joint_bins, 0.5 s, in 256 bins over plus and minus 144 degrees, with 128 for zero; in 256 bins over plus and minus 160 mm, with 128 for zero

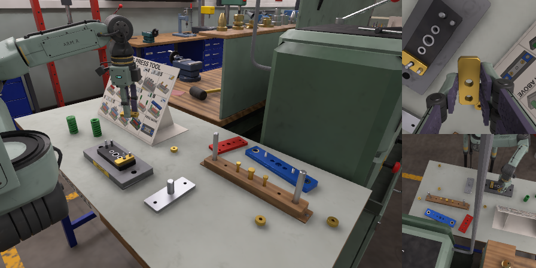R joints -92 111 71 103 -116 -102 34, 592 255 165, 1 0 -100, 79 61 0, 24. Torso joints 610. Base. Camera 198 -429 485, 65 60 -47, 68 -73 2

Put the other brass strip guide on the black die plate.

119 127 127 134 127 130 98 3 128 128 128 128
